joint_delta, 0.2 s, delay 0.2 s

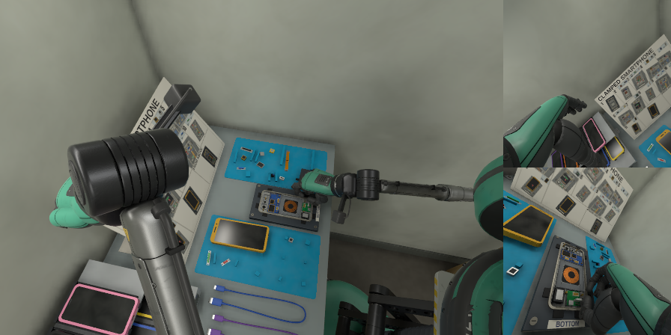R joints -26 31 1 134 3 -65 38, 366 -284 866, 11 -2 -99, 96 -24 11, 1, tips 17 36 104, 18 60 108, 7 43 74, -10 40 66, -21 39 60. L joints 90 9 -46 70 39 -103 39, 602 41 1254, 0 0 -100, -100 0 0, 96, tips 15 12 123, 21 -106 124, 4 -106 125, -13 -107 122, -28 -104 102. Torso joints 323. Base. Camera 377 127 1617, 20 -51 -84, -94 -35 -1

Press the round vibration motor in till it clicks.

R504495490471493522501501t501499502i500500500m500500500r500500500l501499499 L504494498484499506496500 B500500500
